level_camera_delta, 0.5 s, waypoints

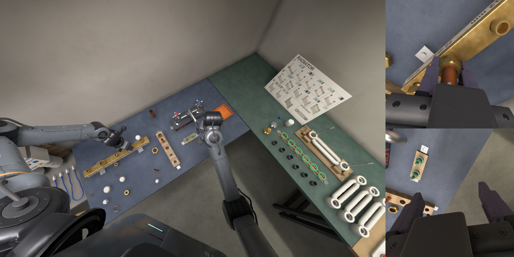R 82 713 237, 0 100 0, 93 0 -37, 94. L -426 868 204, 0 100 0, -94 0 35, 34. Base. Head 22 69. Camera 944, 0 93 36, 100 0 0

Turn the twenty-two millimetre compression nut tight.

R500500500 L500500499500609500466 B500500500 E501500
